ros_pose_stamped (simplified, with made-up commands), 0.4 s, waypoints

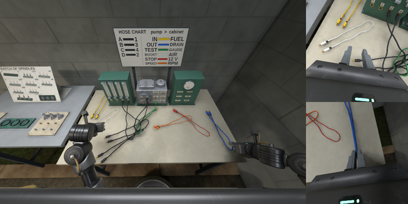R 360 -487 79, 55 1 -84, 1 -100 -1, 5. L 452 342 139, 61 18 -77, 18 -98 -8, 31. Base. Head 0 48. Camera 129 0 717, 67 0 -74, 0 -100 0
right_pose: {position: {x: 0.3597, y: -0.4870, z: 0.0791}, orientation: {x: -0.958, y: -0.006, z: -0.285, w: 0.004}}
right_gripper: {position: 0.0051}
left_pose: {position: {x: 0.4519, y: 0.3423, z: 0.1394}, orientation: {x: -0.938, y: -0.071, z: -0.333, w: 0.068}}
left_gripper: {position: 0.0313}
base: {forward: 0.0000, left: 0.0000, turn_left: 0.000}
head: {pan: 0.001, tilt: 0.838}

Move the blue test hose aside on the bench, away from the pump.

right_pose: {position: {x: 0.3329, y: -0.4849, z: 0.0308}, orientation: {x: -0.965, y: -0.007, z: -0.263, w: 0.003}}
right_gripper: {position: 0.0000}
left_pose: {position: {x: 0.4520, y: 0.3425, z: 0.1393}, orientation: {x: -0.938, y: -0.071, z: -0.333, w: 0.068}}
